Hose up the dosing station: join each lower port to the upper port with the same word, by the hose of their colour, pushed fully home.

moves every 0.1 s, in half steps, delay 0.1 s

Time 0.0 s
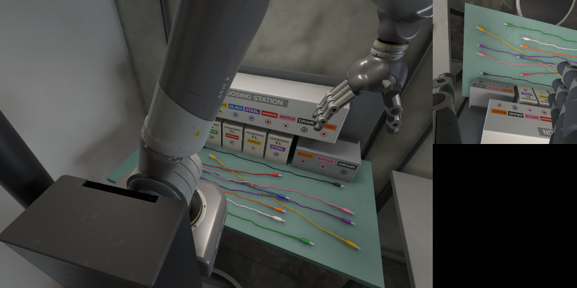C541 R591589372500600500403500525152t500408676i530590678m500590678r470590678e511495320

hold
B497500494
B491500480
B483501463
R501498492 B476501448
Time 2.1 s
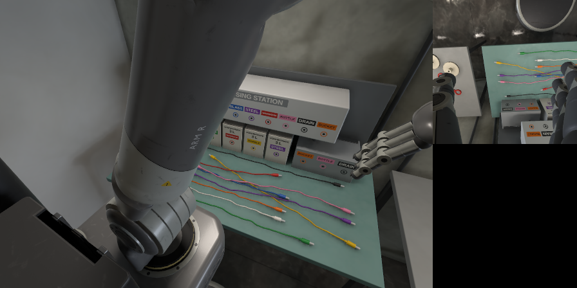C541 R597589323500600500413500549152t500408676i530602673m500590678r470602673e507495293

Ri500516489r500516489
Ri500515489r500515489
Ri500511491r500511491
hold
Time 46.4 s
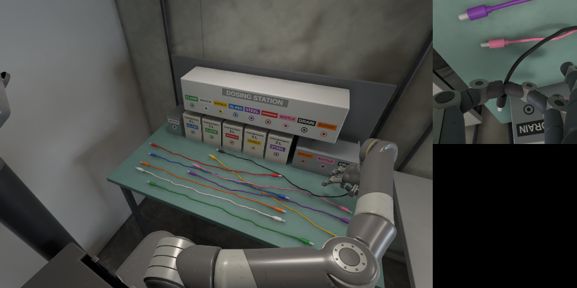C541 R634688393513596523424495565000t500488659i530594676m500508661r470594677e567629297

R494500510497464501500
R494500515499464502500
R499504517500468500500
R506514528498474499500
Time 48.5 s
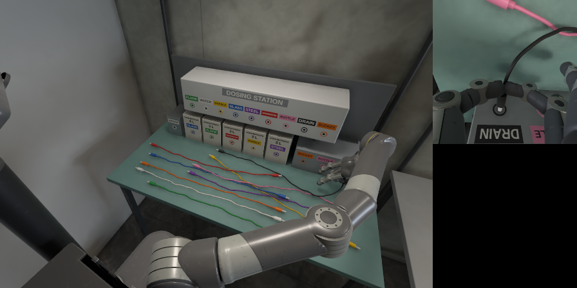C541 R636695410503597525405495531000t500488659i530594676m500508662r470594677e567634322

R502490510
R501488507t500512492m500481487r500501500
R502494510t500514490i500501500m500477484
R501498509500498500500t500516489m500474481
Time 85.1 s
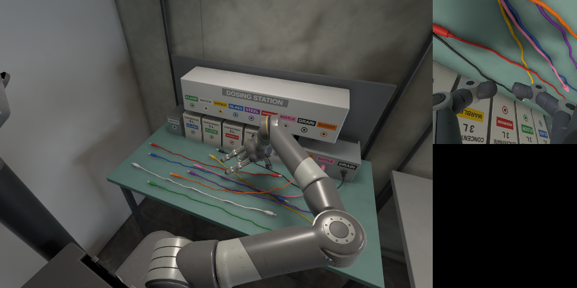C541 R529683430483593533408496462021t500477657i530625657m500521660r470625657e566625312

R394504499500468500500e497506538
R395506497500468500500
R393506497499468502500
R393506497501468503500e489506552
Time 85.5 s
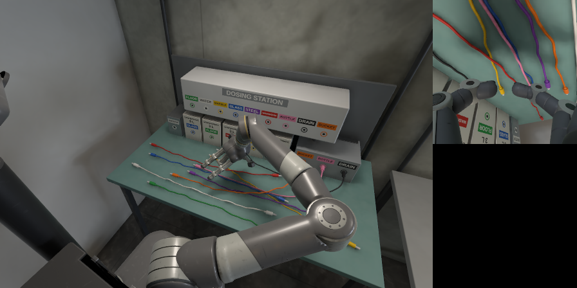C541 R505684429475593527420496441021t500477657i530625657m500521660r470625657e565625322

R395506497501468503500e487510557
R393508497499468502500e485510563
R395508497499468502500e481510566
R395510497500468500500e476506568
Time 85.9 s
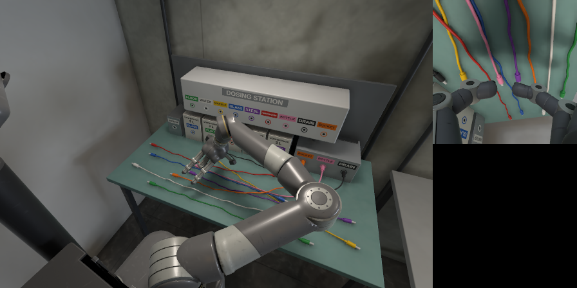C541 R482685429469593520437496423021t500477657i530625657m500521660r470625657e562627336

R395512497502468501500e470508572
R394514499501468503500e466506572
R403522499499470502500e464512570
R416532498500474500500e464518565
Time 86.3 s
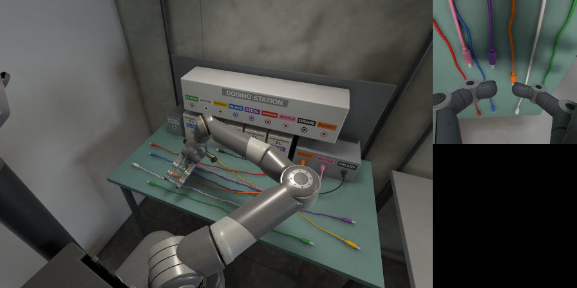C541 R458689429465593512457495410021t500477657i530625657m500521660r470625657e554628352

R444538498500482500500
R473538497501492503500
R492526499501498503500
hold
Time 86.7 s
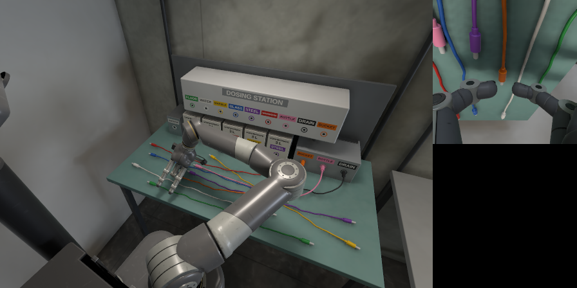C541 R450697428464593509465496406021t500477657i530625657m500521660r470625657e551632358

R500500500
hold
hold
R503512499500498500500
R504530500
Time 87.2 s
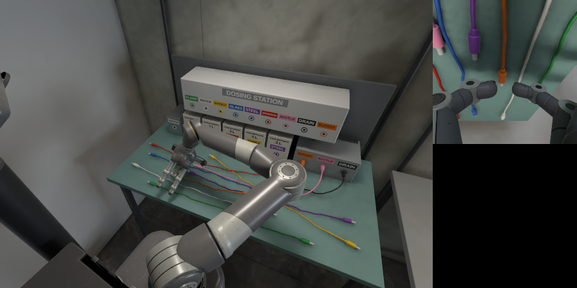C541 R450697428463593509465496406021t500477657i530625657m500521660r470625657e551632358

R506538500500498500500
R506540500500498500500e504528502
R503534499500498500500
R500526500
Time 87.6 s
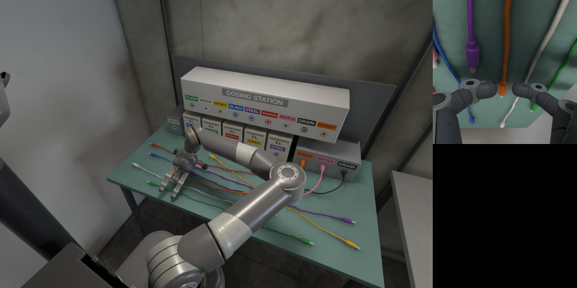C541 R451705428463593508467495406021t500477657i530625657m500521660r470625657e552637359

R500514500
Rt500501501
Ri500501499
hold
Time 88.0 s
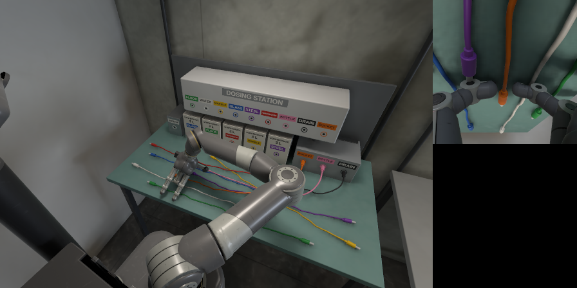C541 R451708428463593508467496406020t500477657i530625657m500521660r470625657e552638359

hold
Rt500502501i500499501m500498500
Rt500504501m500495500
hold
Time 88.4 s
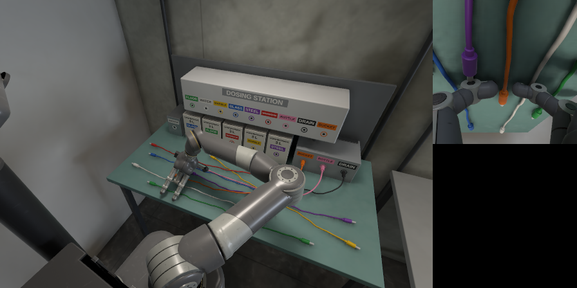C541 R451708428463593508467496406018t500478657i530626656m500520660r470625657e552637359

Rt500504500m500495500
Rt500503500m500495500
Rt500503500m500495500
Rt500503500m500495500
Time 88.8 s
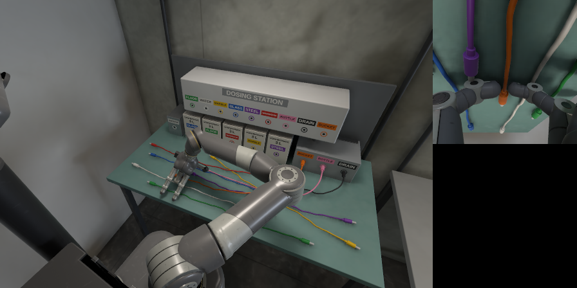C541 R451708428463593508467496406008t500483657i530625656m500514660r470625657e552637359

Rt500503501m500495500
Rt500503501m500495500
Rt500504501m500495500
Rt500504500m500494499
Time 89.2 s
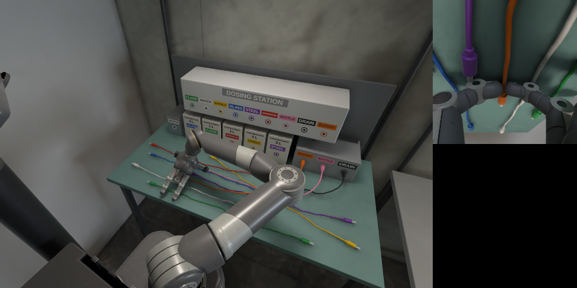C541 R452708428463593508467496406001t500485658i530625656m500510661r470625657e552637359

Rt500501499m500496498
Rt500509494i500497503m500484489r500496504
Rt500517489i500493506m500473480r500493506
Rt500520487i500491507m500469475r500493506
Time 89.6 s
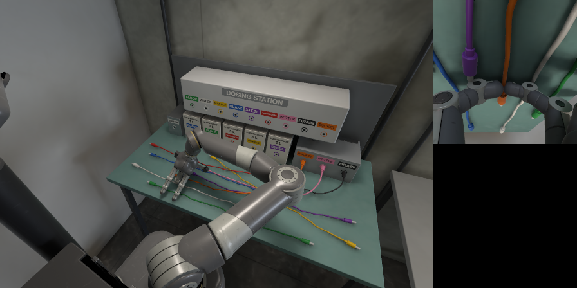C541 R452708428463593508467495406000t500486657i530625657m500507660r470623658e552638359

Ri500490509r500492506
Ri500488509r500492506
Rt500519487i500488509r500492506
R501500503i500492506r500492505
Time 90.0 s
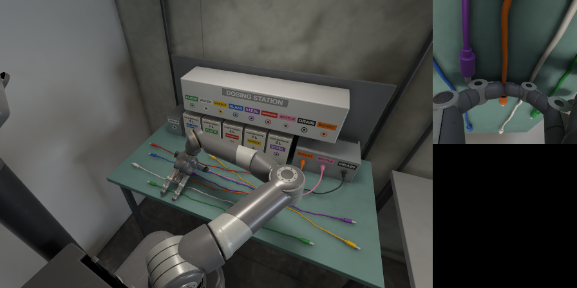C541 R451708428463593506468494406000t500487657i530621660m500507660r470614666e551638359

R500486504m500469476r500492505
R500466504i500492506r500492505
R500456500t500518488i500492506m500470477r500492505
R499458497t500516490i500492505m500474481r500492504e500482496
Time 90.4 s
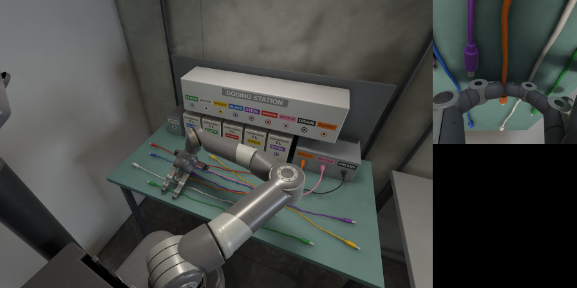C541 R452703428463593508467495406000t500487657i530614666m500507660r470604672e551634358

R500472500t500513492i500492505m500478485r500493504
Rt500510495i500492505m500483490r500495503
R500498500t500509495i500492505m500484490r500496501
Ri500492504r500500499
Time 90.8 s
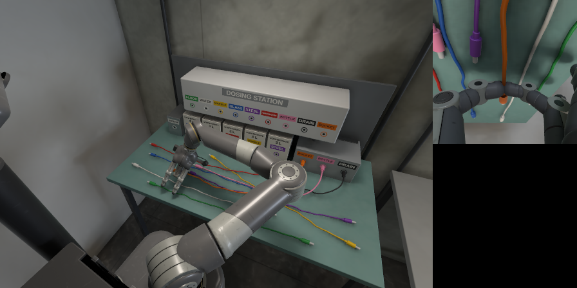C541 R452698428463593508467495406000t500487658i530604672m500507661r470597676e551632358

Ri500496502
Rt500510494i500498501m500483489r500499500
Ri500498501r500498501
hold
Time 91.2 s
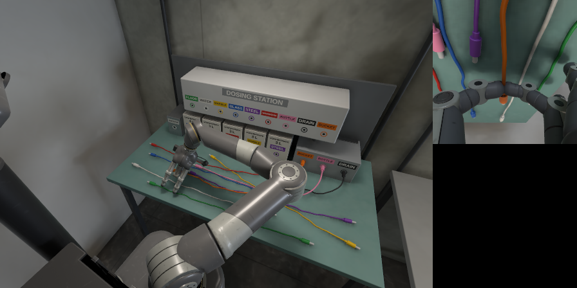C541 R451698428463593508467495406000t500487658i530599675m500507661r470595676e551633358

R502494501i500499500
R507476499501502503500i500499500
R516456498501504503500i500499500
R533436494502510505500i500498501e522488462
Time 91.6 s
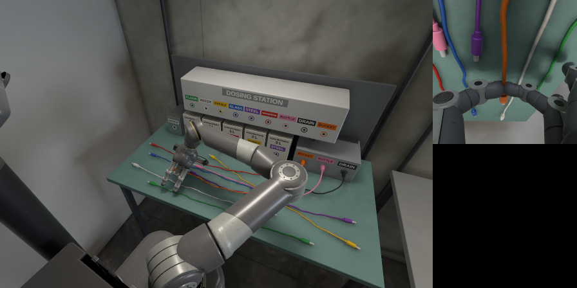C541 R453694428462592509466495406000t500487658i530596676m500507661r470594677e552630356

R548422494502516510500
R560416492504518512500t500511494m500482488
R561414493506520511500t500513492m500479485e531488431
R564416492506520511500t500515491m500476483e529494430
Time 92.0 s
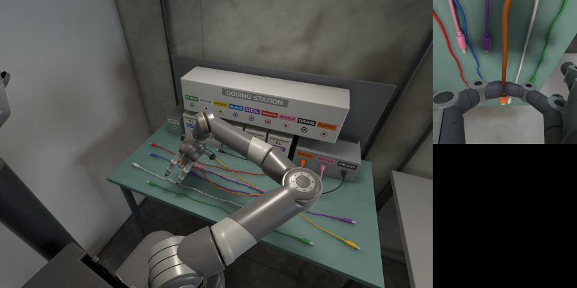C541 R464677427458589517455496411000t500487658i530595677m500507661r470594677e560628341

R567416491506520511500t500516489m500473480e527498429
R567418491506520511500t500518487m500471477
R566420493506520511500t500520486m500468474
R568420494506520511500
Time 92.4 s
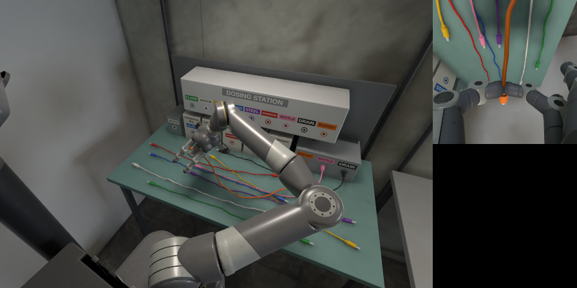C541 R476660425454585527444496417000t500487658i530595677m500507661r470594677e564627329

R568420492508522512500e512500440
R571422491509522510500e509500441
R576428490508522508500e507498442
R580434490508524508500e504496443
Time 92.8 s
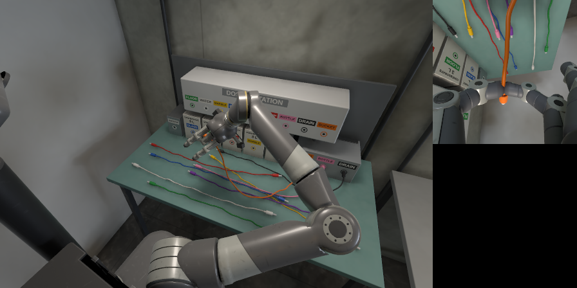C541 R494640423453578541430495429000t500488658i530595677m500507661r470594677e567626312

R584440490508526508500e502496442
R591446490507528505500e500492444
R593456489505528504500t500518487i500499500m500471477e498492443
R598468489504530502500t500516489m500473480e496494446
